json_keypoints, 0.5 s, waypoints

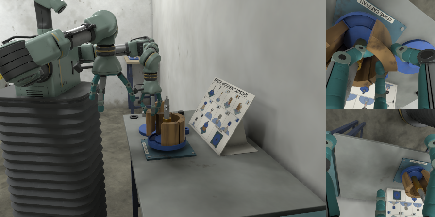R 384 -320 327, 0 0 -100, 0 100 0, 142, tips 0 -82 147, 71 41 147, -71 41 147. L 466 43 173, 1 1 -100, -98 22 0, 28, tips 0 27 147, 16 -11 147, -17 -10 147. Base. Camera 678 -1242 599, -12 95 -30, 99 12 0
{"right": {"points": [384.0, -320.5, 446.8, 383.6, -401.2, 326.6, 383.8, -239.1, 327.0], "thumb": [0.0, -81.8, 146.7], "index": [70.7, 40.8, 146.7], "middle": [-70.7, 40.8, 146.7]}, "left": {"points": [465.1, 41.3, 293.0, 442.7, 48.2, 172.9, 489.5, 37.8, 173.1], "thumb": [0.0, 26.8, 146.6], "index": [16.0, -10.8, 146.9], "middle": [-16.9, -10.4, 146.7]}, "base": [0.0, 0.0, 0.000]}

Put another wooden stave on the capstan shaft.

{"right": {"points": [383.7, -319.7, 447.1, 383.3, -400.6, 327.1, 383.5, -238.5, 327.2]}, "left": {"points": [474.2, 39.3, 282.2, 459.8, 45.2, 162.1, 492.2, 37.3, 162.4], "thumb": [0.0, 8.8, 138.8], "index": [15.3, 1.7, 144.1], "middle": [-16.7, 1.0, 144.0]}, "base": [0.0, 0.2, 0.000]}
